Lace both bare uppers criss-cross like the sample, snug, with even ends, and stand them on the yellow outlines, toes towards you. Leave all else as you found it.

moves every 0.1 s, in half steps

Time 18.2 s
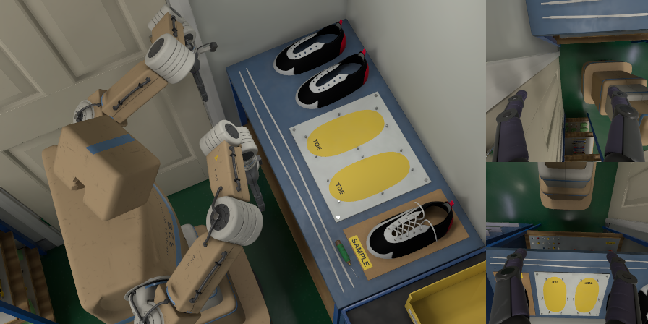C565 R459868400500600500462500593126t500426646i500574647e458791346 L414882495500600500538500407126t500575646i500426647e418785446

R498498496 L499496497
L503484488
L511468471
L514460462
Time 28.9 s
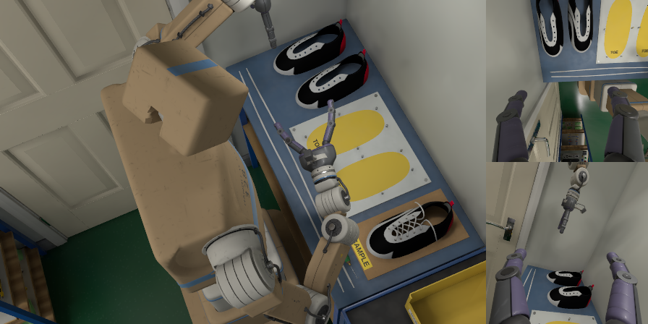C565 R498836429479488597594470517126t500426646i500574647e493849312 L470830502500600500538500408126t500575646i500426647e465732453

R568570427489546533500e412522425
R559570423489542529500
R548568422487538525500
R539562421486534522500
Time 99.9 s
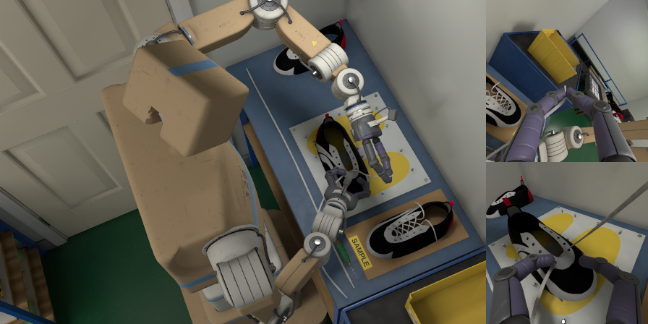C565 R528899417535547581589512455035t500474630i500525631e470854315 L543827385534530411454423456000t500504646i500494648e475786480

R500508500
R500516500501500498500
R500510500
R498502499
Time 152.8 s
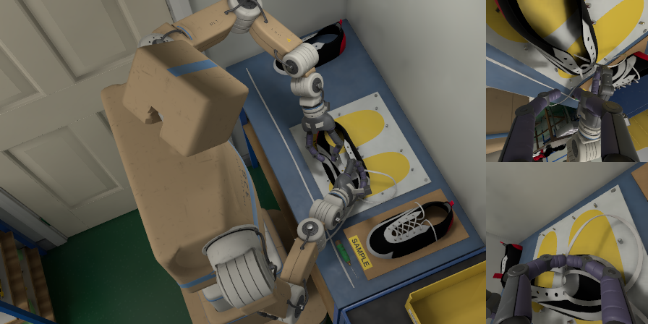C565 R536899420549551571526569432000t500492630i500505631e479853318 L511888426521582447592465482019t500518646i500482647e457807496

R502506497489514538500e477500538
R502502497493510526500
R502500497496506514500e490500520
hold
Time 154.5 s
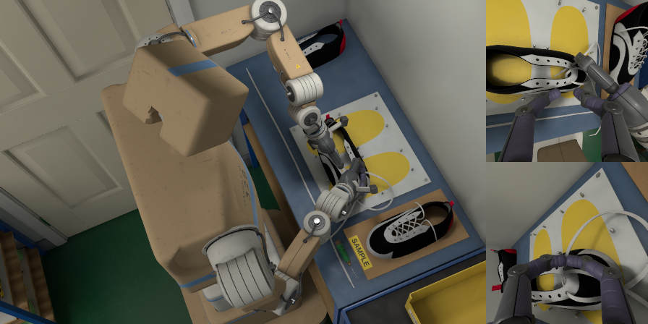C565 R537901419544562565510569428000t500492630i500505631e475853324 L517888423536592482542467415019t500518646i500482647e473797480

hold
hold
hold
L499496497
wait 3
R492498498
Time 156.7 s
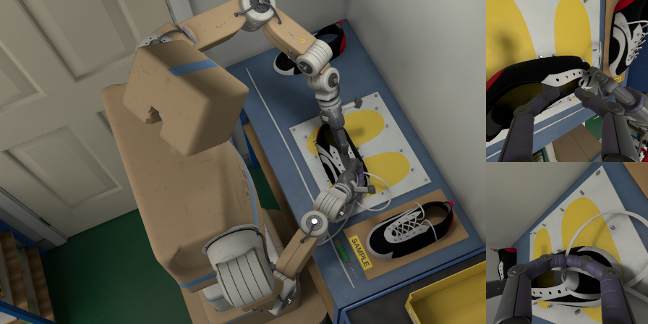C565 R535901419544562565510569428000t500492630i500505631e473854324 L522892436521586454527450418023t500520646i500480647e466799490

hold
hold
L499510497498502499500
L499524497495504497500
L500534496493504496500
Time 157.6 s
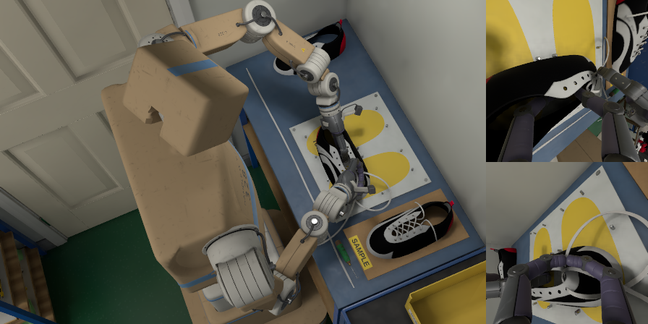C565 R535901419544562565510569428000t500492630i500505631e473854324 L523902434522581446520442421023t500520646i500480647e465808486

L508512484487510487500
L509508482486510484500
L507504481488510485500
L507502481490508489500
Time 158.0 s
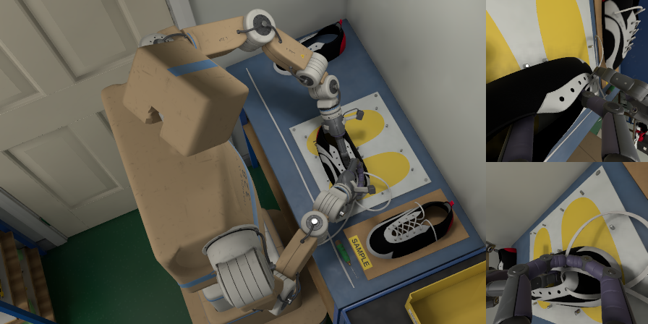C565 R535901419544562565510569428000t500492630i500505631e473854324 L524904431525574438510434425023t500520646i500480647e464814483

L507504481495506492500
L506506483498502496500
L503506483
L503504488
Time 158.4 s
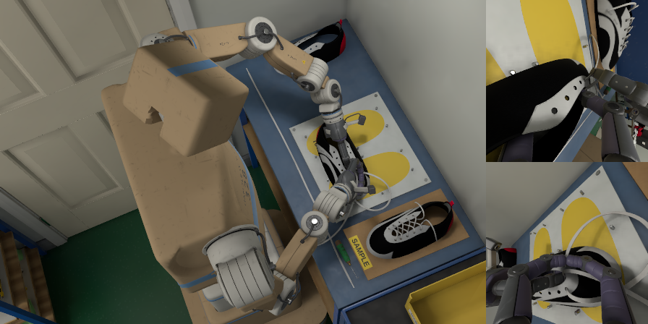C565 R535901419544562565510569428000t500492630i500505631e473854324 L526906427525571434505431428023t500520646i500480647e465816480

L502502492501500498500
L500500496500500496500
L498498499501500494500
hold
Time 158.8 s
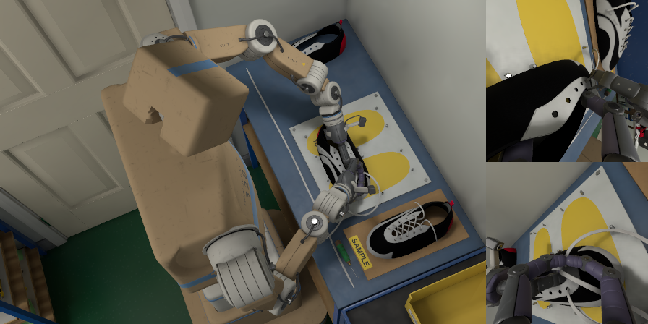C565 R535901419544562565510569428000t500492630i500505631e473854324 L527907427527570434503431428023t500520646i500480647e465817479

hold
hold
Lt500494500i500506500
hold
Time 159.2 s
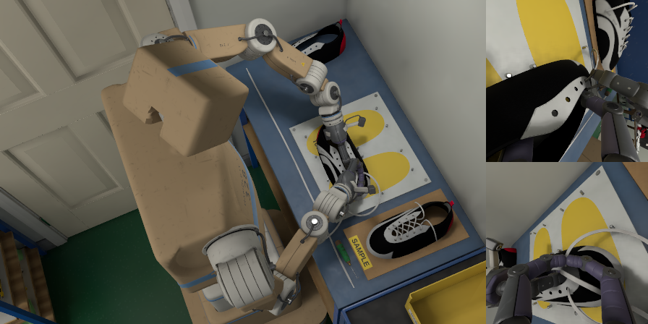C565 R535901419544562565510569428000t500492630i500505631e473854324 L526907427527570434503431427018t500517646i500482647e465817480

Lt500494500
Lt500494500i500506500
Lt500494500i500506500
Lt500494500i500506500
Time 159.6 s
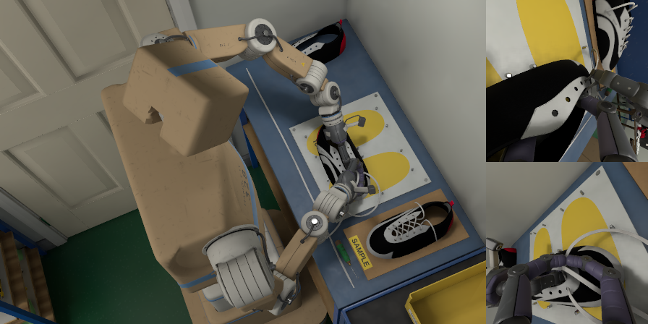C565 R535901419544562565510569428000t500492630i500505631e473854324 L526907427527570434503431427004t500510646i500489647e465817480

Lt500494500i500506500
Lt500494500i500506500
Lt500494499i500507499
Lt500493499i500508499
Lt500494498i500507497
Lt500490496i500512495
Lt500488494i500516492
Li500516493
hold
Lt500489495
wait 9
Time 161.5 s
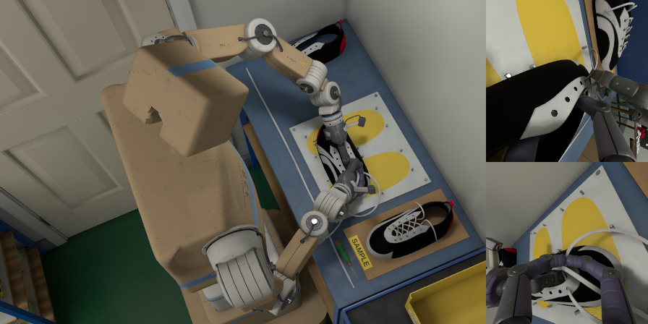C565 R535901419544562565510569428000t500492630i500505631e473854324 L526907427527570434503431427000t500506648i500493648e465817480

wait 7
L497498501t500485493i500520490
L495500501t500483491i500524487
hold
L496500500t500482491
Lt500484492
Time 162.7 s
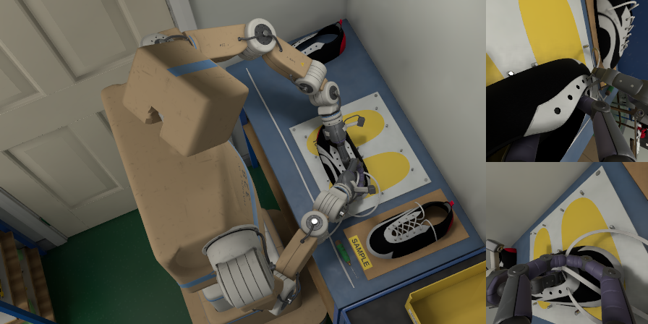C565 R535901419544562565510569428000t500492630i500505631e473854324 L526907427527570434503431427000t500504647i500495647e465817480

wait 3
Lt500499499i500502499
Lt500500499
Li500503499
Lt500498498i500505498
Lt500496498i500506497
hold
Li500507497
Lt500495498
hold
L496498500t500496498
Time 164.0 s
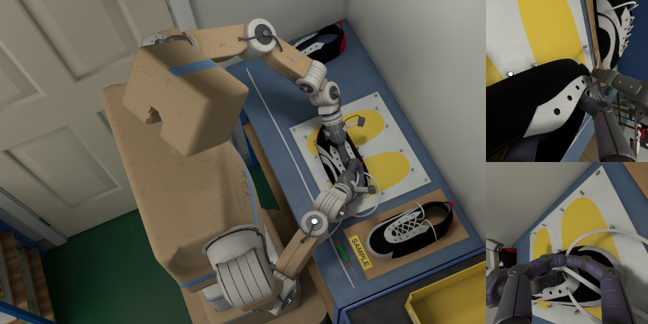C565 R535901419544562565510569428000t500492630i500505631e473854324 L526907427527570434503431427000t500506646i500494647e465817480

L495500501i500506497
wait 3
Lt500497498
Li500505498
hold
hold
Lt500498498i500503498
Lt500504499i500497499
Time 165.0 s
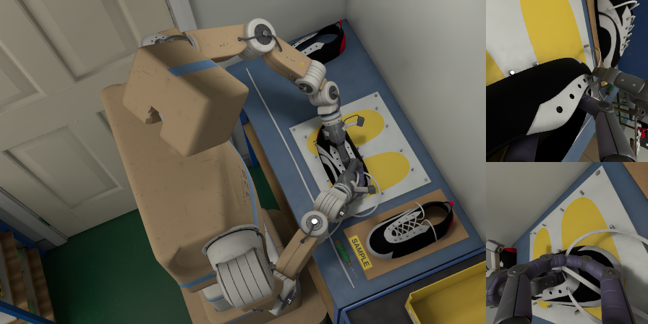C565 R535901419544562565510569428000t500492630i500505631e473854324 L526908427527570434503431427000t500507645i500494646e464818480

Lt500510500i500490500
Lt500511501i500488501
Li500491501
Lt500503500
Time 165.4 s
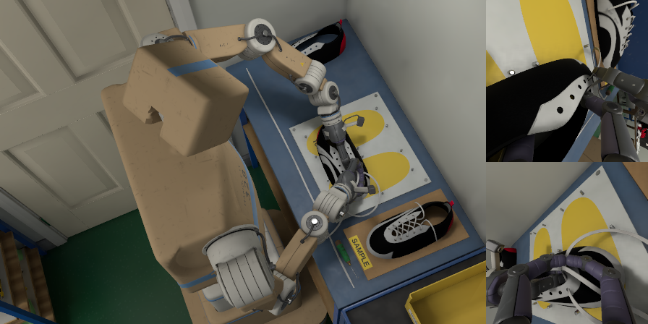C565 R535901419544562565510569428000t500492630i500505631e473854324 L526907427527570434503431427018t500518646i500484647e464818480

Li500498500
L498498499t500499500
Li500499500
L499496497
L500494496501498503500
L503490495500498504500t500499500i500499500
L501486498
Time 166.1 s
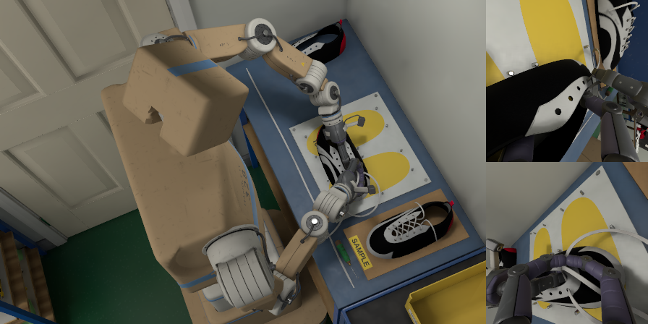C565 R535901419544562565510569428000t500492630i500505631e473854324 L526907427527571435504431427017t500517646i500484646e465817480

L496484507499500502500
L489486514501500503500
L489488519504498505500
L487488520509494508500i500501500
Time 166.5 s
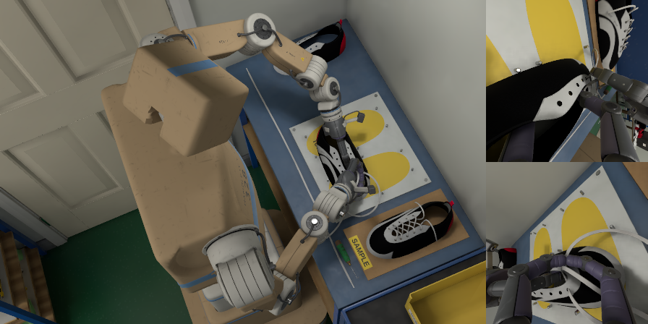C565 R535901419544562565510569428000t500492630i500505631e473854324 L525905430526572435506432427016t500516646i500483646e464815483

L486488519512488515500
L486484519516486517500t500502500i500498500
L487478518516486517500
L491470515513490513500
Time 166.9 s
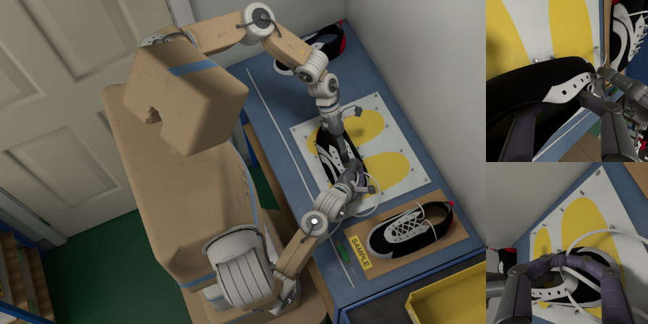C565 R535901419544562565510569428000t500492630i500505631e473854324 L523902434523580445520441422019t500518646i500483646e465809487

L494460513510494511500
L494456506509494508500
L495454497511494505500
L491458480515492498500
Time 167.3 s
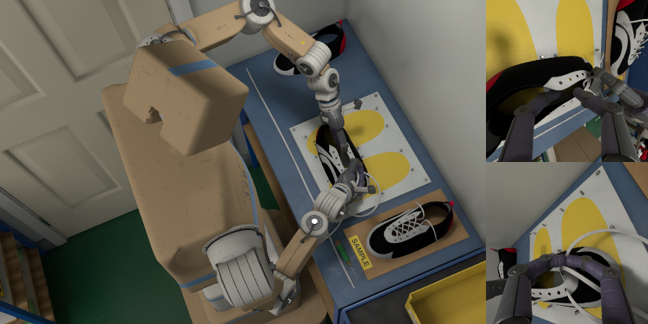C565 R535901419544562565510569428000t500492630i500505631e473854324 L522894436522585453527448419020t500518646i500482646e465801490

L489464460522492490500
L484470453519482493500
L479474457506466506500
L474482470484446526500
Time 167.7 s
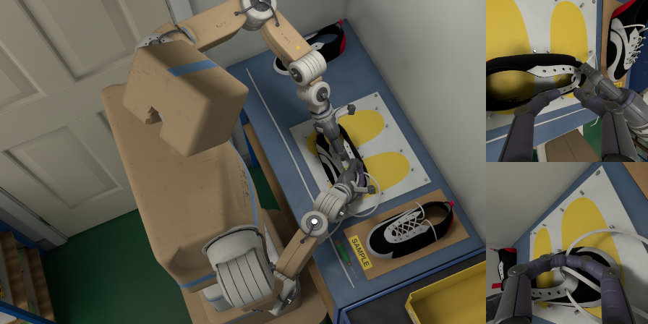C565 R535901419544562565510569428000t500492630i500505631e473854324 L519888429529589466537456418020t500518646i500482646e467798489

L469490481462426543500
L467496492450418551500
L468500499448422550500
L477500500461444537500
